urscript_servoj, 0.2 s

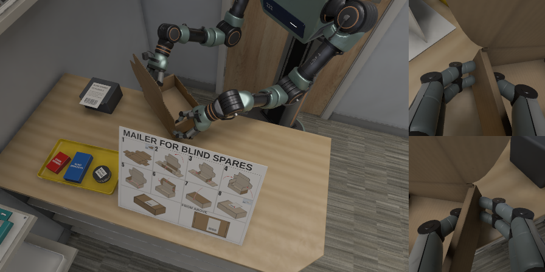R joints 21 -5 97 20 -71 81, 666 -116 69, 68 40 -61, 30 -92 -26, 6, tips 0 -13 144, 12 10 145, -12 10 144. L joints 21 -6 97 19 -73 82, 666 112 68, 67 -39 -63, -29 -92 27, 6, tips 0 14 144, 12 -9 145, -12 -9 144. Torso joints 653. Base. Camera 896 624 905, -30 -44 -84, -84 55 1
servoj([0.3590, -0.0907, 1.6951, 0.3493, -1.2475, 1.4072]) # right
rq_move(243) # right
set_thumb([0.000, -0.013, 0.144]) # right
set_index([0.012, 0.010, 0.145]) # right
set_middle([-0.012, 0.010, 0.144]) # right
servoj([0.3735, -0.1064, 1.6846, 0.3243, -1.2721, 1.4229]) # left
rq_move(243) # left
set_thumb([0.000, 0.014, 0.144]) # left
set_index([0.012, -0.009, 0.145]) # left
set_middle([-0.012, -0.009, 0.144]) # left
set_torso([0.653])
set_base([0.000, 0.000, 0.0000])

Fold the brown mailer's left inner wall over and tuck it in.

servoj([0.3627, -0.0817, 1.6855, 0.3649, -1.2439, 1.4061]) # right
rq_move(255) # right
set_thumb([0.000, 0.008, 0.132]) # right
set_index([0.012, 0.002, 0.143]) # right
set_middle([-0.012, -0.001, 0.140]) # right
servoj([0.3779, -0.1051, 1.6755, 0.3301, -1.2704, 1.4200]) # left
rq_move(255) # left
set_thumb([0.000, -0.008, 0.132]) # left
set_index([0.012, -0.001, 0.142]) # left
set_middle([-0.012, -0.002, 0.142]) # left
set_base([0.007, -0.011, 0.0342])
